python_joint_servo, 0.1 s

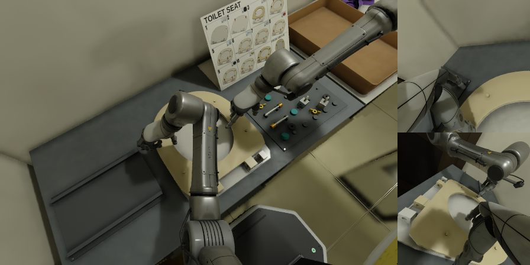R joints 66 52 -101 110 65 -21 1, 534 -98 65, -3 1 -100, 19 98 0, 71, tips 9 -9 133, 16 110 135, 6 47 81, -11 44 71. L joints 27 5 -28 81 -20 -107 92, 632 198 61, -3 1 -100, -41 -91 0, 83, tips 10 -1 134, 25 -101 135, 7 -101 136, -11 -43 71. Torso joints 843. Base. Camera 295 226 711, 40 -22 -89, -56 -83 -4
right.servo_j([1.148, 0.902, -1.764, 1.923, 1.143, -0.359, 0.021])
right.gripper.move(0.071)
right.move_thumb(0.009, -0.009, 0.133)
right.move_index(0.016, 0.110, 0.135)
right.move_middle(0.006, 0.047, 0.081)
right.move_ring(-0.011, 0.044, 0.071)
left.servo_j([0.478, 0.089, -0.495, 1.406, -0.342, -1.863, 1.602])
left.gripper.move(0.083)
left.move_thumb(0.010, -0.001, 0.134)
left.move_index(0.025, -0.101, 0.135)
left.move_middle(0.007, -0.101, 0.136)
left.move_ring(-0.011, -0.043, 0.071)
torso.move(0.843)
base.move(0.000, 0.000, 0.000)

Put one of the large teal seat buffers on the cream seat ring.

right.servo_j([1.068, 0.996, -1.676, 1.973, 1.008, -0.402, 0.170])
right.gripper.move(0.058)
right.move_thumb(0.011, 0.001, 0.133)
right.move_index(0.016, 0.100, 0.135)
left.servo_j([0.395, 0.191, -0.496, 1.589, -0.297, -1.803, 1.435])
left.gripper.move(0.084)
left.move_ring(-0.011, -0.044, 0.071)
